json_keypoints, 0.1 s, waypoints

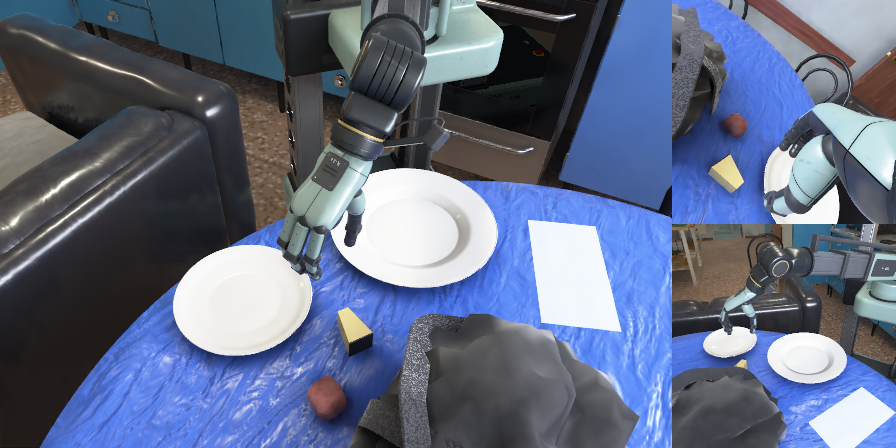R 660 -342 137, 0 0 -100, 51 -86 0, 54, tips 15 12 124, 21 81 125, 4 81 125, -12 82 122. Camera 1120 -474 677, -67 20 -71, 29 96 0
{"arm": {"points": [660.2, -342.1, 257.4, 641.0, -310.3, 137.4, 678.8, -373.8, 137.3], "thumb": [15.2, 12.5, 124.1], "index": [21.0, 81.5, 125.5], "middle": [4.0, 81.3, 125.3], "ring": [-12.5, 82.1, 121.7]}}

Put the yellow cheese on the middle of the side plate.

{"arm": {"points": [694.2, -328.2, 224.6, 683.8, -293.1, 104.6, 704.0, -363.8, 104.6], "thumb": [15.1, 12.5, 124.3], "index": [21.0, 81.1, 125.5], "middle": [4.0, 81.5, 125.3], "ring": [-12.5, 81.9, 121.7]}}
